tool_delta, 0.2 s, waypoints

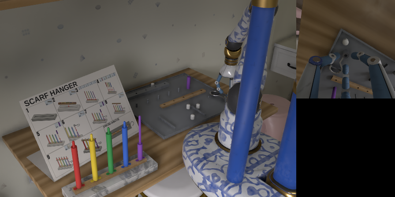R 378 773 1427, -1 100 0, -81 -1 -58, 34, tips 0 -25 147, 21 12 147, -21 12 147. Base. Camera 834, 0 49 87, 100 0 0

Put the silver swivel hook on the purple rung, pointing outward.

R500500510500500500492t500503499i497498499m503499499 B500500500
